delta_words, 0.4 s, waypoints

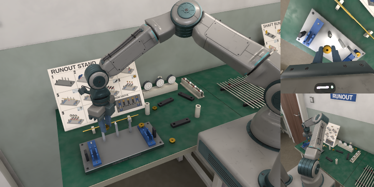R -167 544 606, -1 100 0, 43 0 90, 25. Base. Camera 668, -3 55 84, 100 6 0

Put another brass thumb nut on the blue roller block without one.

R left 43 up 39 away 3 tipaway 0 close 25 B500500500
